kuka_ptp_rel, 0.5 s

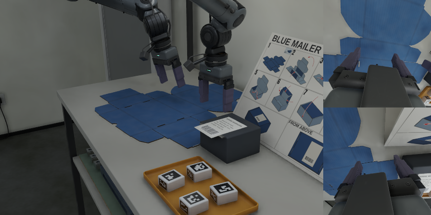R joints 47 22 -71 54 -64 -31 100, 504 -199 69, 0 0 -100, 13 -99 0, 94. L joints 34 14 -61 68 -48 -52 110, 484 39 77, 22 -7 -97, 13 -99 10, 94. Torso joints 599. Base. Camera -128 -1113 511, 41 83 -38, 89 -46 -4

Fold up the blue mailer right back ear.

R: PTP_REL {A1 -0.68, A2 -2.41, A3 -1.03, A4 -5.78, A5 3.70, A6 1.55, A7 -3.87}
R: GRIP(17.3)
L: PTP_REL {A1 -0.07, A2 -0.94, A3 -2.48, A4 -4.08, A5 5.16, A6 2.99, A7 -3.53}
L: GRIP(20.2)
